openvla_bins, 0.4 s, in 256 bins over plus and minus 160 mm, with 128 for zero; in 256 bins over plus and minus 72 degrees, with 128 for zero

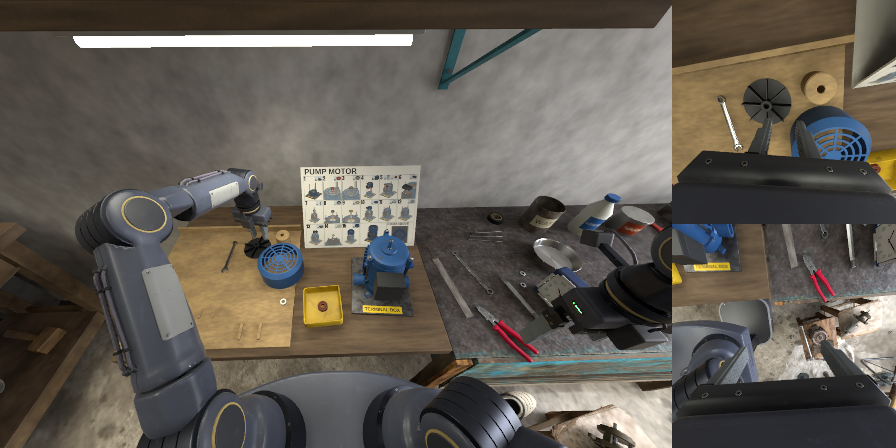R 373 182 384, 0 69 73, 100 -2 2, 104. L -264 36 807, 1 69 72, 98 15 -16, 33. Base. Camera 1575, 0 -69 -73

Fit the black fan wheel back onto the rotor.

128 128 128 128 128 128 241 106 144 155 128 115 113 77 128 128 128
